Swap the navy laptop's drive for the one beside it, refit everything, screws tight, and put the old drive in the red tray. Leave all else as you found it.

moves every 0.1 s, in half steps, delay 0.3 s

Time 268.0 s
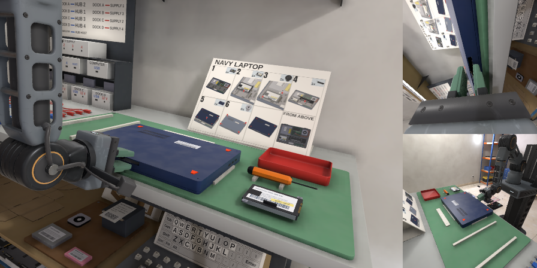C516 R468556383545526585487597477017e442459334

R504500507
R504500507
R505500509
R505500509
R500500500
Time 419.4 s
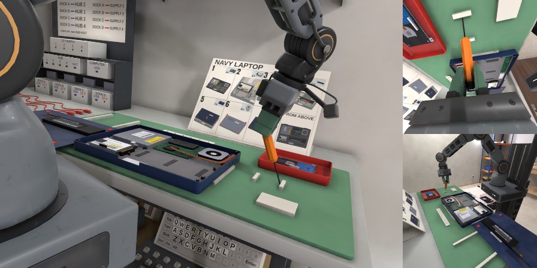C516 R541535390479597511453500412019e492443342

R530496483490500483500
R523498487492500486500
R512506493
R503512498
R500516500
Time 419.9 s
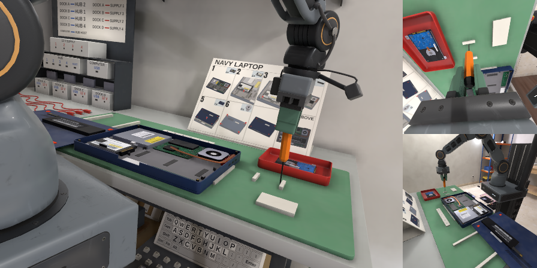C516 R551532385498600501453500412019e491442342

R500516500
R498518501
R498516501
hold
hold
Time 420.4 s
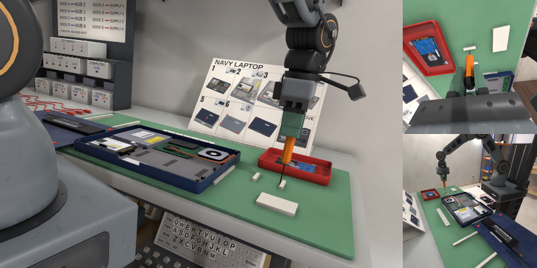C516 R552535384500600500453500412019e491443342

hold
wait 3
R497504502
R495504503
R495504503
hold
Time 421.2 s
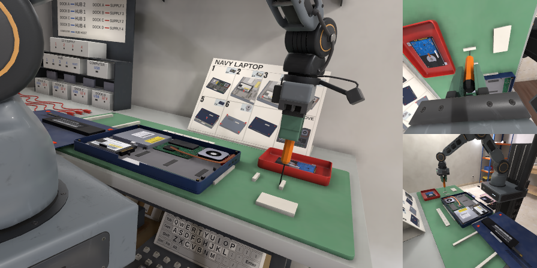C516 R552536384500600500453500412019e492443343

R498504501
hold
R500504500500500500490
hold
hold
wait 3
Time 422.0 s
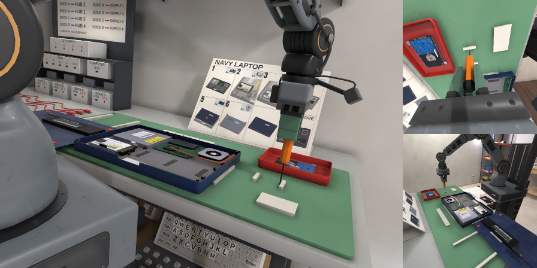C516 R551536385500600500453500412019e491443343

hold
R497490502
R495476503500496500500
R489456509500482500500
R482446517500466500500
R460454543500458500500
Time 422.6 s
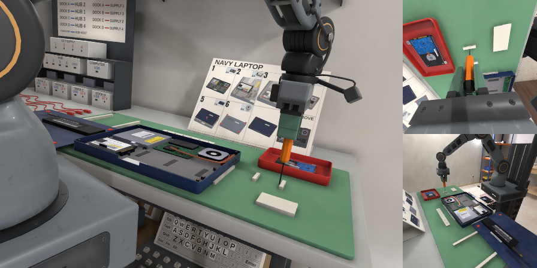C516 R550534385500600500454500411018e490442342

R438472569500456500500
R425488583500456500500
R422496587501458502500
R422500587501458502500
R422502587501456502500
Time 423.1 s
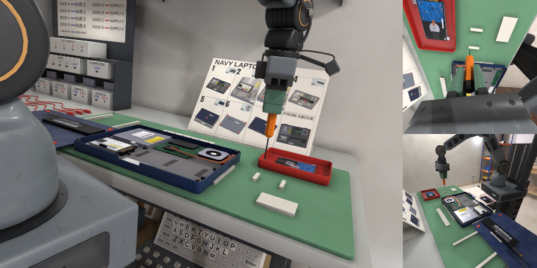C516 R538524398501600500488500401018e483438345

R422500587500456500500
R424500586500458500500
R422500587500458500500
R422502587501456502500
R422500587501456502500
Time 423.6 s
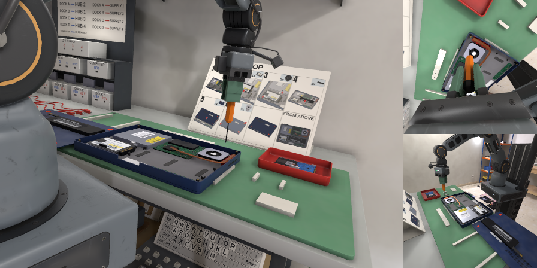C516 R518524421501600500527499404018e476442355

R424500586501456502500
R424500586500458500500
R426502585500458500500
R435512573502456499500
R449524556503456501500
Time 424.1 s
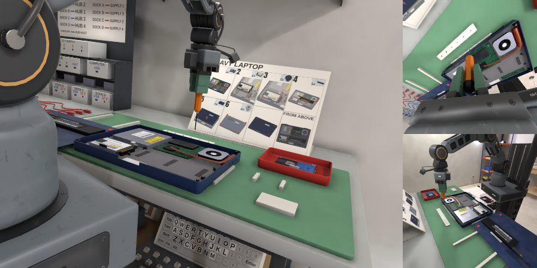C516 R498524444500600499563499422018e470451369

R471532534501458502500
R488532516500460500500
R497522504500474500500
hold
hold
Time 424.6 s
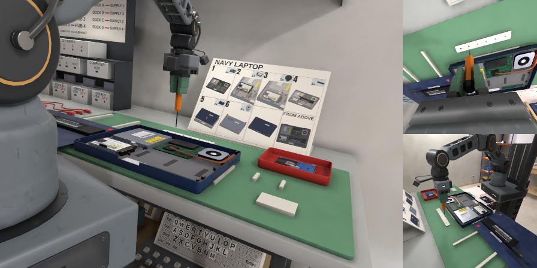C516 R487530457500600499588500452018e466461378

hold
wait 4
R500504500
R501508502
R501510502
R500508500
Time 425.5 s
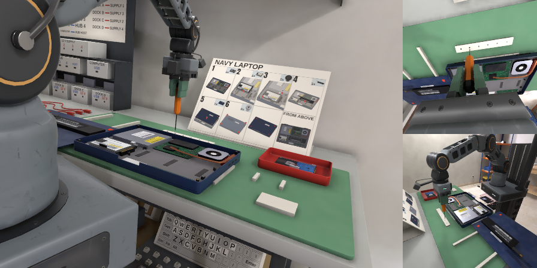C516 R487531457500600500590500456018e466462378

R500506500
R500506500
R500502500
hold
R500496500
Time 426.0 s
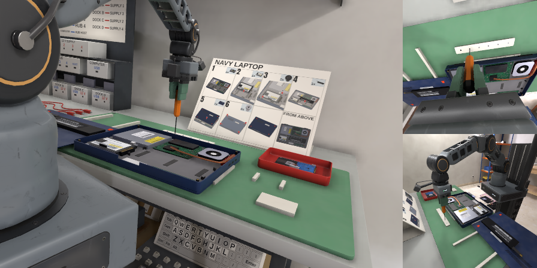C516 R487534458500600500590500456018e466463378

R500494500
R500492500
R500490500
R500486500
R500484500
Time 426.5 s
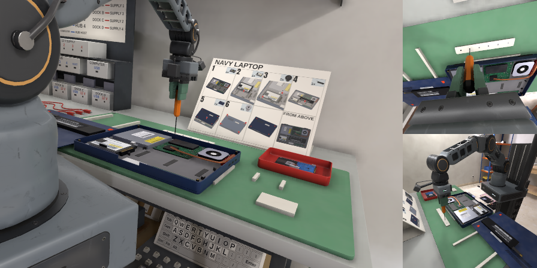C516 R487533458500600499590500456018e466463378

R500488500
hold
hold
hold
R494480485
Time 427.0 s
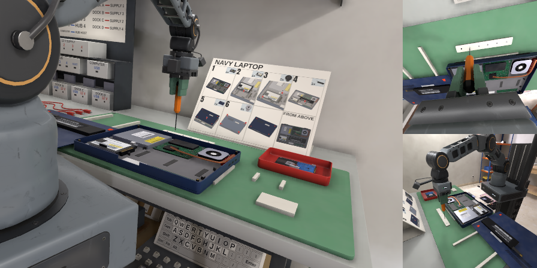C516 R487530458500600500590500456018e466462378

R487462468
R472464438502498499500
R459484413500496500500
R453496400500496500500
R452498398498496501500
R452500397498494501500
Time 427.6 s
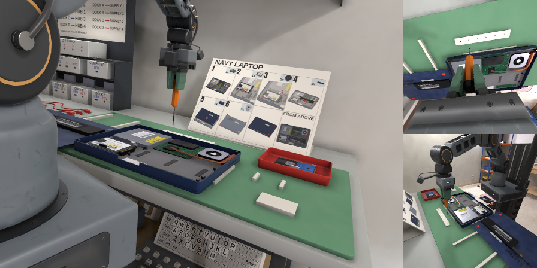C516 R483525449501600500590500456018e462447368

R452500398498494501500
R458502409498494501500
R465506425
R477516451498496501500
R487522473500496500500
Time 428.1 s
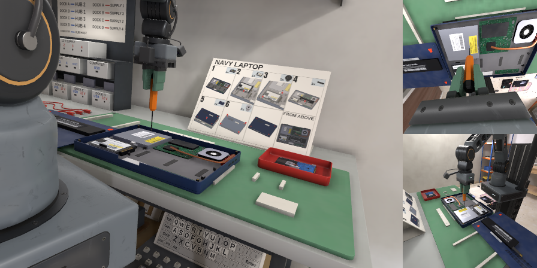C516 R470524422500600500592500461018e455432348

R494518490
hold
hold
hold
hold
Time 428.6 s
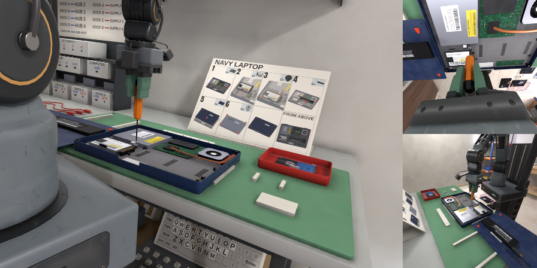C516 R466528413500600500593500463018e454430344

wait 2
R501504502
R501508502
R500508500
R501508497
R502506499
R500506500
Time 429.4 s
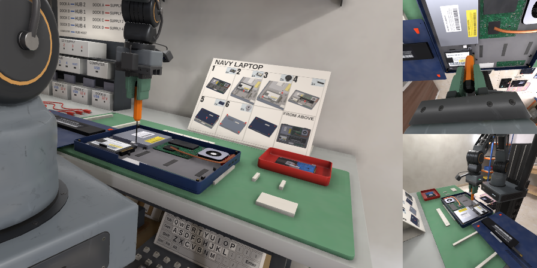C516 R466529413500600500593500463018e454430345

hold
hold
hold
hold
R500502500500508500500
